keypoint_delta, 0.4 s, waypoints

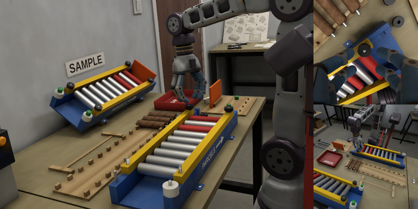R 85 317 1053, 4 100 -8, 90 0 44, 38, tips 18 -27 147, 18 27 147, -18 26 146, -18 -26 147. Camera 434, -3 30 95, 99 10 0

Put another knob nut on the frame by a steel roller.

R495496532542500483479500540t500499500i500501499m500500500r500500500
